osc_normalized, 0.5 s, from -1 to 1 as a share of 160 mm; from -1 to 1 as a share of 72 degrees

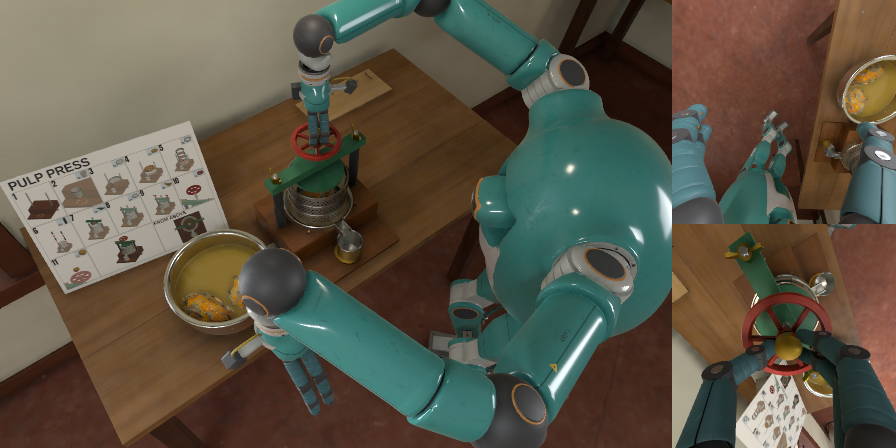R 538 -108 330, 0 1 -100, -33 94 1, 19, tips 0 -16 145, 12 21 147, -12 21 146. L 497 405 392, 0 0 -100, 71 -70 0, 126, tips 0 88 137, 12 -87 139, -12 -87 139. Base. Camera 404 642 1104, 6 -56 -83, -99 -14 2

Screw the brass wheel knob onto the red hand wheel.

[-0.026, -0.002, -0.002, -0.003, 0.013, -0.854, 0.92, 0.000, 0.000, 0.000, 0.000, 0.000, 0.000, 0.000, 0.000, 0.000, 0.000, 0.000, 0.000, 0.000, 0.000, 0.000, -1.00, 0.000, 0.000, 0.000, 0.000, 0.000, 0.000, 0.000, 0.000, 0.000, 0.000, 0.000, 0.000]
